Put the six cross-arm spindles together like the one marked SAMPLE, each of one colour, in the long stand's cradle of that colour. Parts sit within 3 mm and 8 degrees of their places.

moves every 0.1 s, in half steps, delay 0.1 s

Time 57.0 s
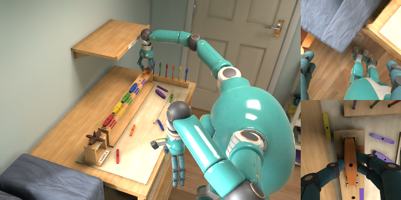C536 R507732650503600500594497465017t500482645i512517647m488517647e573668618 L529694419500600500478500598126t500575645i512426647m488426647e565653356

Rt500498500i500502500m500502500
Rt500497500i500503500m500503500
Rt500496500i500504500m500504500
Rt500495500i500505500m500505500
hold
hold
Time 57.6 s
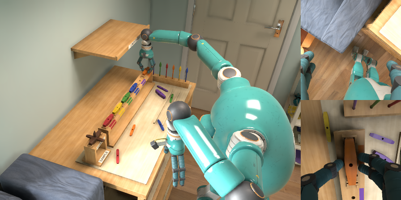C536 R507732650503600500594497465027t500477646i512521647m488522647e573668618 L529694419500600500478500598126t500575645i512426647m488426647e565653356

hold
R500498500
R500490500
R502480499500498500500
R506472494498490501500
R512470487499478503500
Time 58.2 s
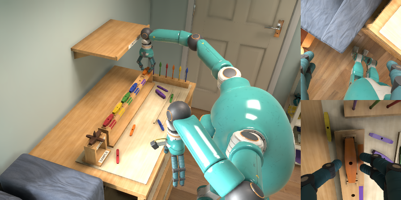C536 R507730650503600500594497465032t500475646i512524647m488524647e573668618 L529694419500600500478500598126t500575645i512426647m488426647e565653356

R528470471501460502500
R546480455501444502500
R561512443498438501500
R567548437498436501500
R562578440498440501500
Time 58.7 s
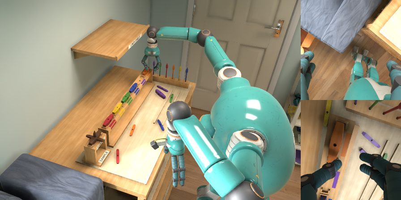C536 R517725641502600501600498505032t500475646i512524647m488524647e588663622 L529694419500600500478500598126t500575645i512426647m488426647e565653356

R553592450498446501500
R539592461498458501500
R528580471498468501500
R518558483499476503500
R510536492499484503500
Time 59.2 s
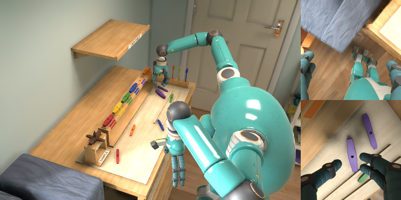C536 R529748628501600500587499549032t500475646i512524647m488524647e599663623 L529694419500600500478500598126t500575645i512426647m488426647e565653356

R506516498500492500500
hold
hold
R498512501
R498526501500498500500t500504500i500495500m500495500
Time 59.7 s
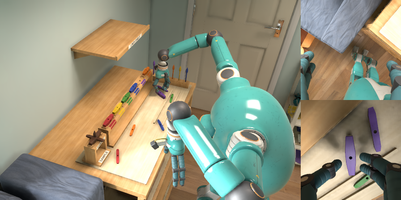C536 R531752627500600500583500556032t500475646i512524647m488524647e600664624 L529694419500600500478500598126t500575645i512426647m488426647e565653356

R499532503t500505500
R499528503t500505500i500495500m500495500e487502498
R500518500t500505500i500494500m500494500
Rt500505500i500495500m500495500
Rt500502499i500498499m500498499
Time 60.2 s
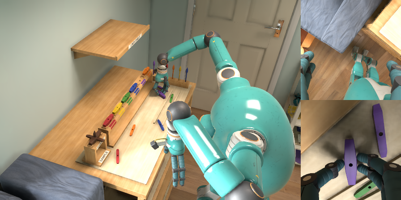C536 R530759627500600500582500557021t500480646i512518647m488518647e596665624 L528694419500600500478500598126t500575645i512426647m488426647e565654356

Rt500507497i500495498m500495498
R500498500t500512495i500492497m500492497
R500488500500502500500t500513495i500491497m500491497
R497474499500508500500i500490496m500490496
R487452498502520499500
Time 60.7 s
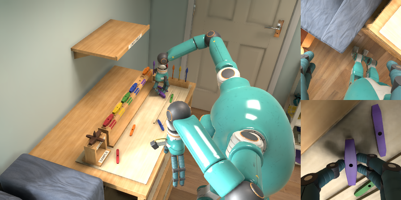C536 R530757627500600500583500555017t500483645i512517647m488517647e597665624 L528694419500600500478500598126t500575645i512426647m488426647e565653356

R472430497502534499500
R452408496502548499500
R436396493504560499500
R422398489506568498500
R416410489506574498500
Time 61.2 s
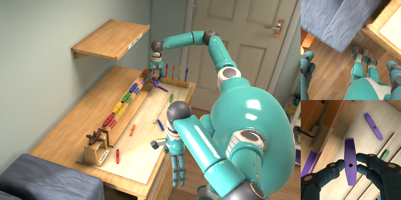C536 R519735626501600503599499516017t500482645i512516646m488516646e594663623 L529694419500600500478500598126t500575645i512426647m488426647e565653356

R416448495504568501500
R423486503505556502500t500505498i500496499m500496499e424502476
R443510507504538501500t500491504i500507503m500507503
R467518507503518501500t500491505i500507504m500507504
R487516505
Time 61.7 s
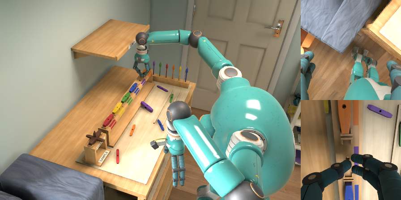C536 R499727626503600506594499466003t500490643i512510645m488510645e573663617 L528694419500600500478500598126t500575645i512426647m488426647e565653356

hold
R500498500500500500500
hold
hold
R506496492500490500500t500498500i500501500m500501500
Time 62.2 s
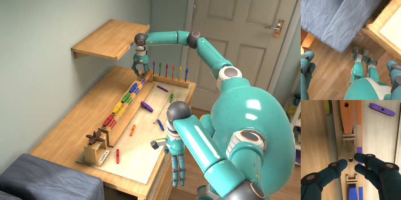C536 R498728626503600507594500465012t500485645i512514647m488514647e571664616 L529694419500600500478500598126t500575645i512426647m488426647e565653356

R512492481501478502500t500490500i500510500m500510500
R524494460501464502500
R535502437501452502500
R541520416503438503500
R541540403505428502500
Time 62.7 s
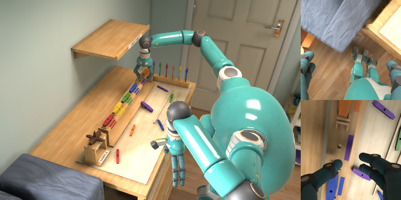C536 R505728613498600508600502503031t500475646i512523647m488523647e580662619 L529694419500600500478500598126t500575645i512426647m488426647e565653356

R532560402505424502500
R520574412507426502500
R508578432506436500500
R500572451504446501500e473516495
R497550473503460501500
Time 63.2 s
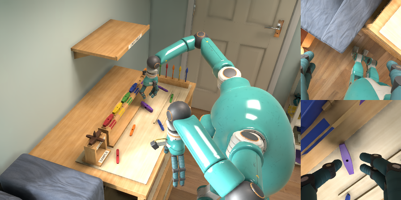C536 R510745593491599511581501558032t500475646i512524647m488524647e580665620 L529694419500600500478500598126t500575645i512426647m488426647e565653356

R497530486503474501500
R499514496
hold
R498500501500500500500
hold
R500502500
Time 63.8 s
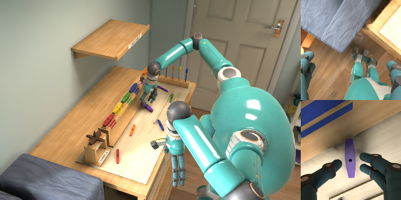C536 R509751590489599511570500571032t500475646i512524647m488524647e577667619 L529694419500600500478500598126t500575645i512426647m488426647e565654356

R500512500500500500500
R498524501500498500500t500504500i500495500m500495500
R498532501t500505500
R498530501t500505500i500495500m500495500
R499518498t500505500i500494500m500494500
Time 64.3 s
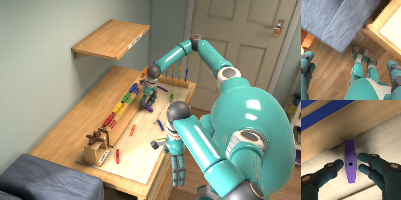C536 R509756590489599511570500572024t500479645i512520647m488520647e575669619 L529694419500600500478500598126t500575645i512426647m488426647e565654356

Rt500505500i500495500m500495500
R500500500t500503499i500498499m500498499
Rt500507497i500495498m500495498
Rt500512495i500491496m500491496
R500492500500502500500t500512495i500490496
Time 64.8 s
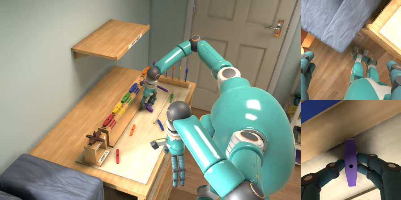C536 R509758590489599511570500572018t500482645i512517647m488517647e575670619 L529694419500600500478500598126t500575645i512426647m488426647e565654356

R503482501500506500500t500512496i500490497m500490497
R507466508497518499500i500490497
R511452519496530499500
R513434538494542500500
R515422554493552498500
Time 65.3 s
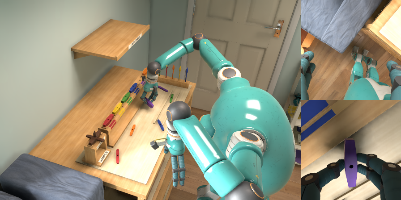C536 R511749593491599510581501559016t500483645i512516646m488516646e578668620 L528694419500600500478500598126t500575645i512426647m488426647e565654356

R506418572493560498500
R491420584495566498500
R472432590494568496500
R457450589494568496500e464496487
R448474577497562497500e448500484
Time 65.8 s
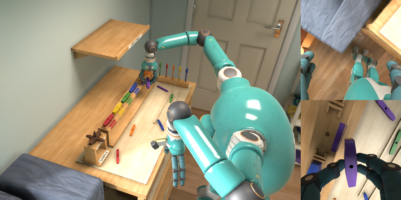C536 R508729615498600507600502502016t500483645i512516646m488516646e584663621 L529694419500600500478500598126t500575645i512426647m488426647e565654356

R449492560499552498500
R463504538501538497500
R476506521502524499500
R488506508502512499500
hold
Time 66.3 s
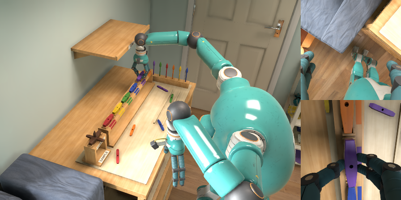C536 R498728627503600506594499465016t500483645i512516646m488516646e572664617 L528694419500600500478500598126t500575645i512426647m488426647e565654356

hold
hold
R503506501502494499500
R503512503502490495500
R501514502504494494500
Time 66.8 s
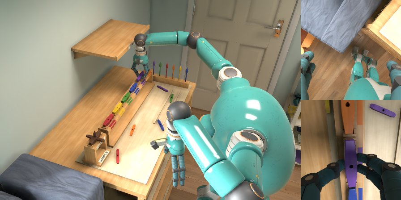C536 R499729627504600507594499467016t500483645i512516646m488516646e571665616 L529694419500600500478500598126t500575645i512426647m488426647e565654356

R499512496
R497510491498500501500
R496508489494500502500
R497506492491506503500
R501506497489510504500
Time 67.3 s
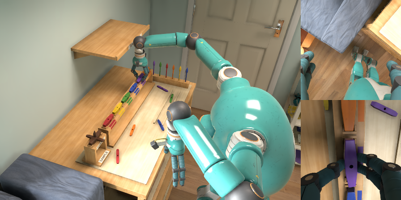C536 R498731625505600506595498468016t500483645i512516646m488516646e570666616 L529694419500600500478500598126t500575645i512426647m488426647e565654356

R503504501491504503500
R501504502496498501500
hold
R500502500500498500500
R501500502
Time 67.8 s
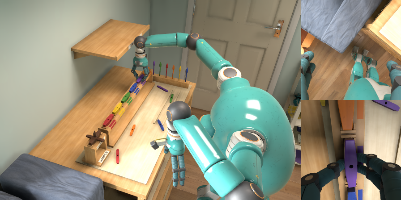C536 R498732625503600501594498466016t500483645i512516646m488516646e571667617 L529694419500600500478500598126t500575645i512426647m488426647e565654356

hold
hold
R500502500
R500504500t500509497i500493498m500493498
Rt500503499i500498499m500498499
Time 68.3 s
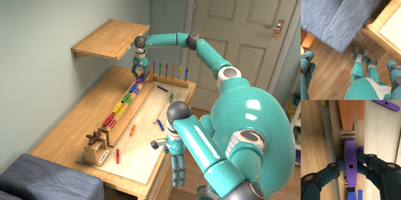C536 R498733625503600501594498467016t500483645i512516646m488516646e571667617 L529694419500600500478500598126t500575645i512426647m488426647e565654356

Rt500499500i500501500m500501500
Rt500498500i500502500m500502500
Rt500497500i500503500m500503500
Rt500496500i500504500m500504500
Rt500495500i500505500m500506500
